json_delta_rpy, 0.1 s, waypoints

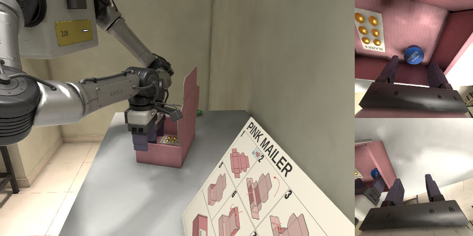R 382 -199 135, 0 0 -100, 0 -100 0, 50. L 363 -44 69, 0 0 -100, -3 -100 0, 67. Base. Camera 616 -825 483, -20 90 -38, 98 22 0

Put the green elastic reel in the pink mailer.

{"right": {"position": {"x": -0.1, "y": -0.4, "z": 0.6}}, "left": {"position": {"x": 2.0, "y": 20.9, "z": 43.0}, "grip": 0.85}, "base": {"forward": -0.1, "left": 0.4, "turn_left": 0.0}}
